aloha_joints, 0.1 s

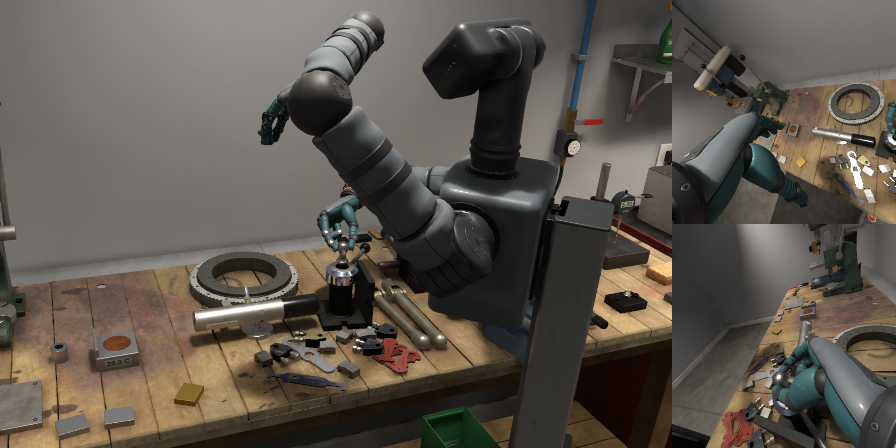R joints 43 60 -45 62 133 -89 -31, 394 -262 1038, -53 64 -56, 77 64 0, 10, tips 15 29 124, 15 64 125, 7 45 63, -10 42 56, -22 42 51. L joints 139 17 -88 96 102 -94 80, 382 -19 1339, 0 0 -100, -100 0 0, 96, tips 15 12 123, 21 -106 124, 4 -106 125, -13 -107 122, -28 -104 102. Torso joints 833. Camera -109 1028 1683, 34 -85 -39, -92 -39 5
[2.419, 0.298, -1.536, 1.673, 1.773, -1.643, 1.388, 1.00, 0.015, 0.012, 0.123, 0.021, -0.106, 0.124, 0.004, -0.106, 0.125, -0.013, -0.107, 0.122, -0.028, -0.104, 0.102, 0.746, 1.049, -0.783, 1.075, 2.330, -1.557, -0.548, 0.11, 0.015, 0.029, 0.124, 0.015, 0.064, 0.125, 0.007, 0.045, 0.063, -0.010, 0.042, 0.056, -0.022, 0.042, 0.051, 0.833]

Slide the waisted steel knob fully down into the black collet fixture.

[2.419, 0.298, -1.536, 1.674, 1.772, -1.643, 1.388, 1.00, 0.015, 0.012, 0.123, 0.021, -0.106, 0.124, 0.004, -0.106, 0.125, -0.013, -0.107, 0.122, -0.028, -0.104, 0.102, 0.735, 1.038, -0.783, 1.056, 2.325, -1.557, -0.568, 0.00, 0.017, 0.049, 0.118, 0.018, 0.045, 0.118, 0.007, 0.045, 0.063, -0.010, 0.042, 0.057, -0.021, 0.042, 0.050, 0.833]
